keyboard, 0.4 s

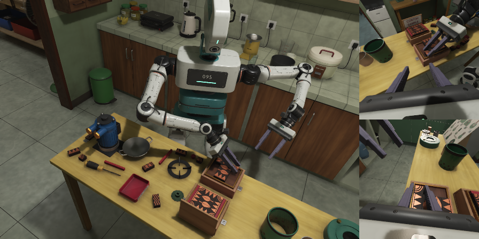R 351 968 795, 66 64 -39, -50 -1 -86, 36. L 484 896 840, -56 67 -49, -65 0 76, 69. Base. Camera 1056, 4 65 76, 100 -7 0

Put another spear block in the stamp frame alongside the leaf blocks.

R> a2 r13 z8 L> a7 s1
